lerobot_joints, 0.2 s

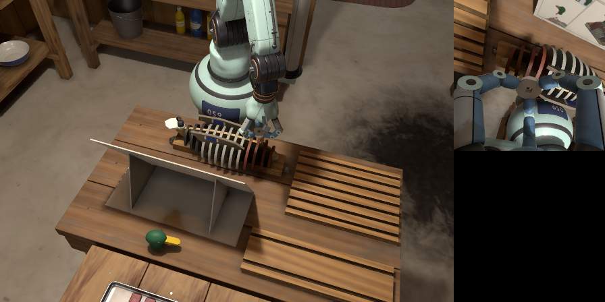R joints -33 8 133 -5 36 136, 287 182 1023, 1 -1 -100, -17 -98 0, 32, tips 0 -25 131, 21 12 131, -21 11 131. Torso joints 321. Base. Camera 1059 305 1882, -61 -17 -77, -30 95 2
{"j1.pos": -32.9, "j2.pos": 7.7, "j3.pos": 132.7, "j4.pos": -4.5, "j5.pos": 36.3, "j6.pos": 136.4, "grip.pos": 23, "thumb_x.pos": 0.0, "thumb_y.pos": -24.8, "thumb_z.pos": 131.4, "index_x.pos": 20.7, "index_y.pos": 11.7, "index_z.pos": 131.3, "middle_x.pos": -20.7, "middle_y.pos": 11.4, "middle_z.pos": 131.3, "t1.pos": 321.4, "forward.pos": 0.0, "left.pos": 0.0, "turn_left.pos": 0.0}

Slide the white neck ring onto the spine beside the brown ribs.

{"j1.pos": -35.5, "j2.pos": 9.5, "j3.pos": 134.9, "j4.pos": -4.4, "j5.pos": 32.2, "j6.pos": 139.1, "grip.pos": 12, "thumb_x.pos": 0.0, "thumb_y.pos": -17.0, "thumb_z.pos": 127.6, "index_x.pos": 9.2, "index_y.pos": 5.7, "index_z.pos": 124.8, "middle_x.pos": -9.7, "middle_y.pos": 5.5, "middle_z.pos": 125.8, "t1.pos": 321.4, "forward.pos": 0.0, "left.pos": 0.0, "turn_left.pos": 0.0}
